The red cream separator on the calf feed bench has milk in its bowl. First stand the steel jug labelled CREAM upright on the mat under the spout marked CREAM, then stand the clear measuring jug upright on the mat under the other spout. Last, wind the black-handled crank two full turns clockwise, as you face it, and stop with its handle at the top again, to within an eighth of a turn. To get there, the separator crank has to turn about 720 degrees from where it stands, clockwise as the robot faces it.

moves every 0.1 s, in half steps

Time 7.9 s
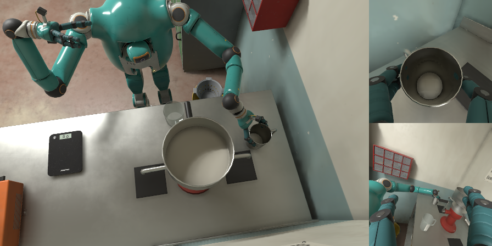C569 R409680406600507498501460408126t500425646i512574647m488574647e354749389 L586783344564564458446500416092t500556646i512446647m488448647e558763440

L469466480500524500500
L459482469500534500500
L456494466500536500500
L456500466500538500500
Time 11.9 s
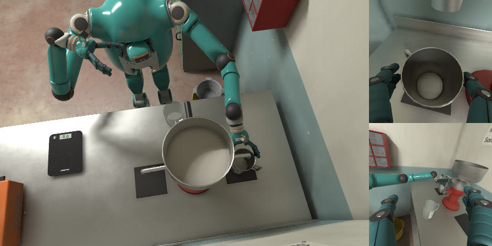C569 R433711399593525473478479405126t500425646i512574647m488574647e355764392 L566784315524564427405500468126t500575645i512429647m488430647e550762430

R564580481515524513500e519520502 L500500500t500503501m500494500
R564580481516522511500e527520501 Lm500498500
R564578481516522511500e532518498
R563580479517524513500e538516498
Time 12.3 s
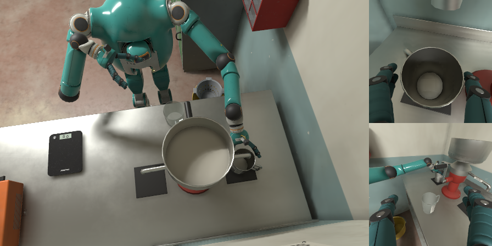C569 R447728394585537461463488408126t500425646i512574647m488574647e361768392 L566785315524565428405500468126t500575646i512426647m488426647e550762430

R564580481515524513500e543514500 L500494502
R564578481515522511500e547516499 L496478511
R563580479516522511500e551518500 L493460524
R563580479517522513500e551512500 L491438535
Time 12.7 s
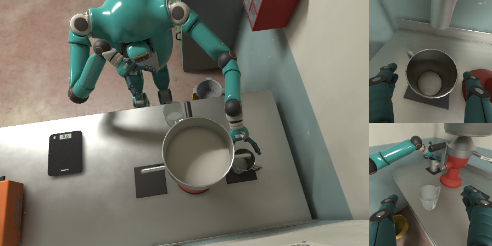C569 R460746389574549453449495414126t500425646i512574647m488574647e371772393 L565779318524565428405500468126t500575646i512426647m488426647e552761432

R564576481515522511500e538490496 L486418542
R560572482515522511500e529482494 L478414551
R552566484514520509500e529478492 L471418557502502500500
R546556487512516508500e532486496 L465422560502504502500
